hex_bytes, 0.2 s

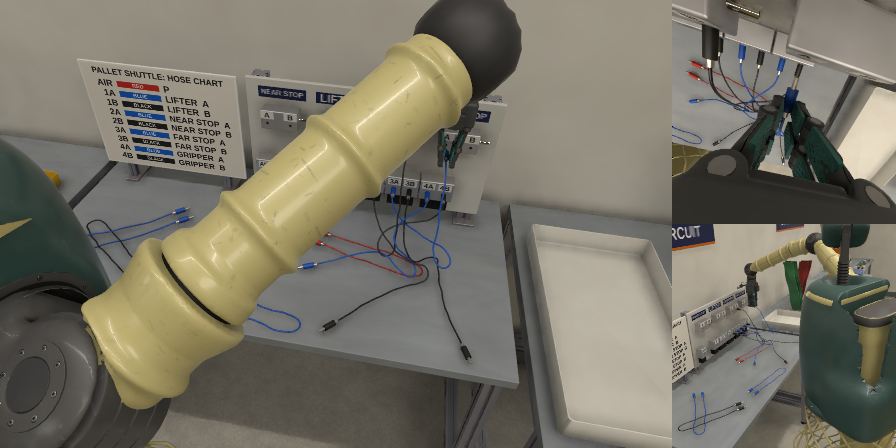R 276 602 954, 0 100 1, 98 0 -19, 13. Base. Camera 1665, 2 65 76, 100 -3 0

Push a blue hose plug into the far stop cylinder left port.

88F7F9805800800800FFF800800800
